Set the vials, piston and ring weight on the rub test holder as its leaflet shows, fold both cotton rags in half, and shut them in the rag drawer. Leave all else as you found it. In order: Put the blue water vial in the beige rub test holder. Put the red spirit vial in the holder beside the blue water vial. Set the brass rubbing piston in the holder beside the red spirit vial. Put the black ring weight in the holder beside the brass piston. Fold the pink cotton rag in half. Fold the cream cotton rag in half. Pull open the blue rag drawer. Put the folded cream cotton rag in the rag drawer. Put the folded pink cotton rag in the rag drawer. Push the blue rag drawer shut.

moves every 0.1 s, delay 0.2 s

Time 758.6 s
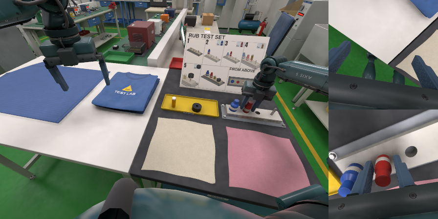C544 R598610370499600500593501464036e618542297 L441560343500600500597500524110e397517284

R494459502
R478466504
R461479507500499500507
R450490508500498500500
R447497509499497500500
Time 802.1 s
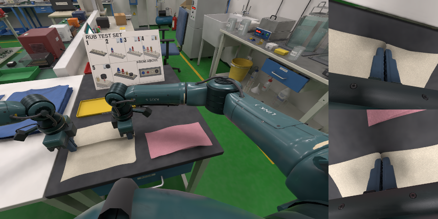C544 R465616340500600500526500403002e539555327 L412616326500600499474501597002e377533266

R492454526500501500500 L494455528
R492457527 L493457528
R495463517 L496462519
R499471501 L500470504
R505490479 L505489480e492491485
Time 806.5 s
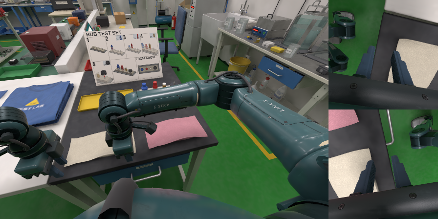C544 R471609313500600500524500403030e544554328 L419609300500600500477500597030e369531249

B442500498
B449500499
B460500499
B474500500
B489500500
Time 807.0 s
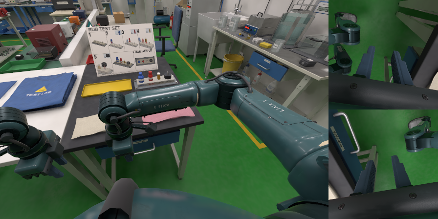C544 R471609313500600501524501403030e544554329 L419609300500600501477499597030e369531249

hold
hold
hold
hold
hold
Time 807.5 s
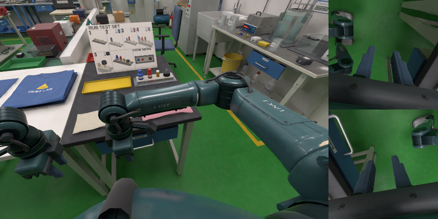C544 R471609313500600500524500403030e544554329 L419609300500600500477500597030e369531249

hold
R504511507505500501503 L498501510
R508522514511500503500 L495501521
R510529518515500504500 L492502531
R510529519516500505500 L491502536
R509529518517500505500 L490502541
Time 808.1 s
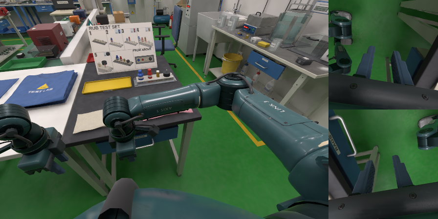C544 R473615317497599510523511403033e548556329 L418609306500600500477500597030e371531254

R509527519518500504500 L489502544500499500500
R508526519518500504500 L489502545e515500528
R507526520518500505500 L489503544e517501529
R506527521518499505500 L490502541
R503527522518499505500 L491502536
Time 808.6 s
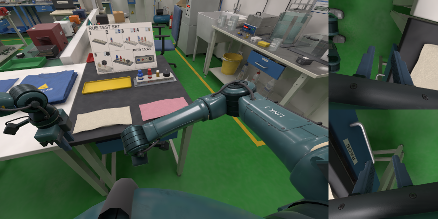C544 R477629327490591541522542412033e553562327 L412610328500600499476501597030e378532268

R500525522515500504500 L492502530
R498520518512500503500 L495502523
R499511511 L497501512
L499500504
hold
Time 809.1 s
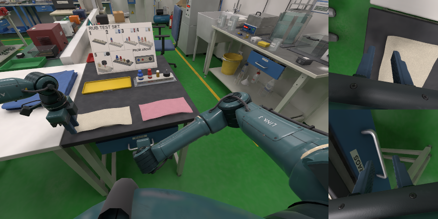C544 R478642337484576563519565427033e552569324 L408611344500600500476500597030e385535277

L500500500
R499501501
R498506506
R496512512
R496516517501500501500
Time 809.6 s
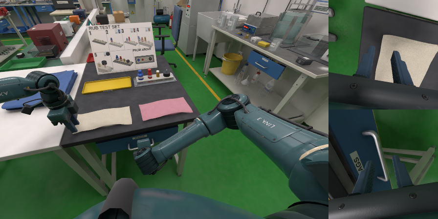C544 R478643339484576563519565427033e552570325 L408611344500600500476500597030e385535277

R495518518
R496516516
R496513513
R498507508
hold
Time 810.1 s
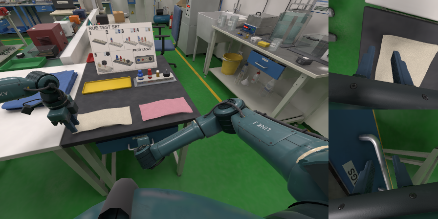C544 R476651347484575564518566427033e549573323 L408611344500600500476500597030e385535277

hold
R500500500500500500474
R500500500
hold
hold
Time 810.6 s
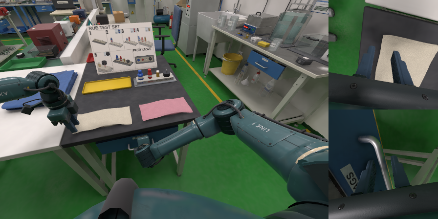C544 R476652348483575564518566427019e549573323 L408611344500600500476500597030e385535277

hold
hold
R500500499
R502500491
R505500481499501500500
R508500471496501499500
